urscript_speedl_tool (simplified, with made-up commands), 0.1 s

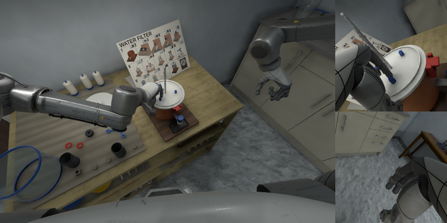R 419 466 406, 0 100 0, 91 0 -42, 42, tips 14 22 134, 26 79 135, 7 80 135, -11 44 71. L -46 519 409, 12 97 20, -41 23 -88, 35, tips 13 -16 134, 17 -85 136, 7 -48 68, -12 -47 61. Base. Head -6 55. Camera 670, 0 83 56, 100 0 0

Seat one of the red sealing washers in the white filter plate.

right: speedl(in_tool([0.000, 0.000, 0.000, 0.00, 0.00, 0.00]), a=5)
right: rq_move(152)
right: set_thumb([0.000, 0.000, 0.000])
right: set_index([0.000, 0.000, 0.000])
right: set_middle([0.000, 0.000, 0.000])
right: set_ring([0.000, 0.000, 0.000])
left: speedl(in_tool([0.000, 0.003, -0.020, 0.00, 0.00, 0.00]), a=5)
left: rq_move(169)
left: set_thumb([0.001, 0.012, 0.000])
left: set_index([-0.004, -0.024, 0.000])
left: set_middle([0.000, 0.004, 0.009])
left: set_ring([0.000, -0.005, 0.018])
set_base([0.000, 0.000, 0.00])
set_head([0.00, 0.00])
